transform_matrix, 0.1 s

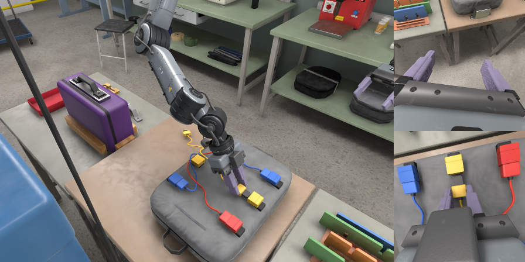R 508 -78 117, 31 40 -86, 79 -62 0, 29. L 186 382 220, 46 -60 -66, -85 -50 -13, 94. Base. Camera 982 -167 747, -74 -5 -67, -7 100 0
right matrix: 0.534 0.785 0.313 0.508 0.678 -0.619 0.396 -0.078 0.505 0.001 -0.863 0.117; gripper: 0.029
left matrix: 0.251 -0.854 0.456 0.186 -0.621 -0.503 -0.601 0.382 0.743 -0.133 -0.656 0.220; gripper: 0.094
base: 0.000 0.000 0.000

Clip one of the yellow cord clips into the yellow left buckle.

right matrix: 0.534 0.785 0.314 0.515 0.677 -0.620 0.396 -0.069 0.506 0.001 -0.863 0.118; gripper: 0.000
